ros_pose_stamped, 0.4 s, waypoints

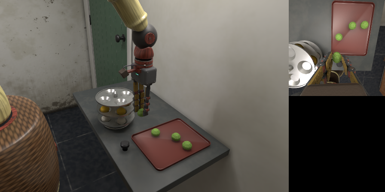R 508 -152 917, 0 -1 -100, -9 -100 1, 30. Base. Camera 87 -620 1323, 59 64 -49, 75 -66 4
pose: {position: {x: 0.5078, y: -0.1519, z: 0.9172}, orientation: {x: 0.999, y: -0.045, z: -0.001, w: 0.004}}
gripper: {position: 0.0304}
base: {forward: 0.0000, left: 0.0000, turn_left: 0.000}

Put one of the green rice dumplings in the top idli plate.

pose: {position: {x: 0.4592, y: -0.0143, z: 0.9664}, orientation: {x: 0.999, y: -0.040, z: -0.003, w: 0.001}}
gripper: {position: 0.0280}
base: {forward: 0.0001, left: 0.0002, turn_left: 0.000}
